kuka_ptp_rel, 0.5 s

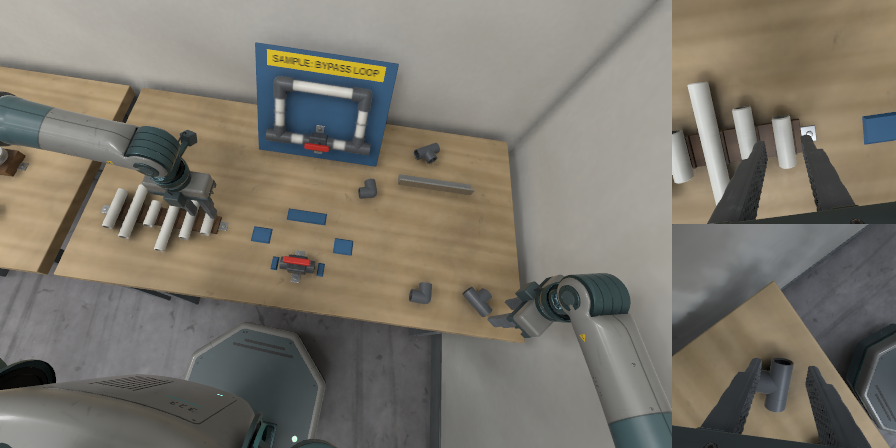R joints 80 96 -82 111 -91 87 -35, 400 -615 85, 1 -2 -100, -77 63 -2, 52. L joints 96 38 -101 124 -90 81 -90, 487 148 74, 0 0 -100, 8 -100 0, 40. Torso joints 658. Base. Camera 232 -206 819, 37 2 -93, 21 -98 6

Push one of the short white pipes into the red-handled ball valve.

R: PTP_REL {A1 -0.16, A2 -0.42, A3 0.12, A4 -0.51, A5 0.23, A6 0.09, A7 0.07}
L: PTP_REL {A1 -0.01, A2 -0.01, A3 -0.01, A4 -0.05, A5 0.01, A6 0.00, A7 -0.03}
